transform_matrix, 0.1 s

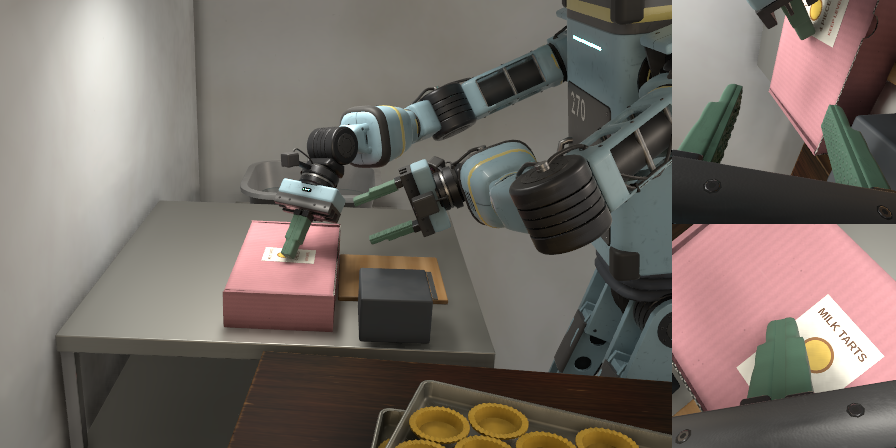R 597 122 80, 31 59 -75, 88 -47 0, 0. L 464 160 157, 91 1 -41, -41 0 -91, 60. Base. Camera 494 1331 580, 2 -94 -35, -100 -3 3
right matrix: 0.350 0.883 0.312 0.597 0.660 -0.469 0.588 0.122 0.665 0.000 -0.747 0.080; gripper: 0.000
left matrix: 0.006 -0.408 0.913 0.464 -1.000 0.005 0.008 0.160 -0.008 -0.913 -0.408 0.157; gripper: 0.060
base: 0.000 0.000 0.000

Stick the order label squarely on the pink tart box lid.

right matrix: 0.350 0.883 0.314 0.598 0.659 -0.470 0.587 0.122 0.665 0.001 -0.747 0.075
left matrix: 0.007 -0.409 0.913 0.464 -1.000 0.005 0.010 0.159 -0.008 -0.913 -0.409 0.156
